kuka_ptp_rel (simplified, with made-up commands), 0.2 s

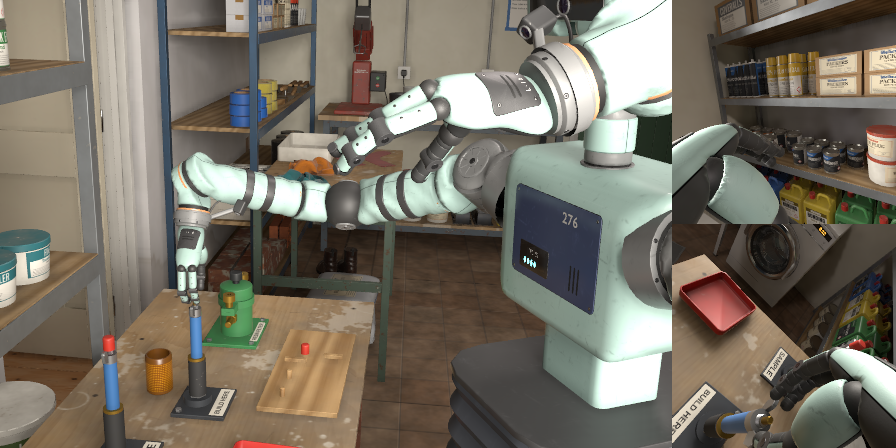R joints 40 59 -13 72 118 -113 -18, 498 -432 226, -11 -19 -97, 48 85 -22, 29, tips 13 19 104, 20 60 105, 6 60 105. L joints 16 123 14 113 107 -45 97, 466 305 610, 53 -52 -68, -83 -47 -29, 81, tips 13 10 103, 18 -89 104, 3 -89 105. Torso joints 333. Base. Camera 676 786 719, -32 -90 -29, -94 33 3

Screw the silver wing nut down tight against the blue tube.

R: PTP_REL {A1 5.77, A2 -2.02, A3 -3.29, A4 -8.34, A5 9.87, A6 -13.58, A7 -17.27}
R: GRIP(28.9)
L: PTP_REL {A1 0.10, A2 -0.05, A3 -0.04, A4 0.04, A5 -0.02, A6 -0.07, A7 0.04}
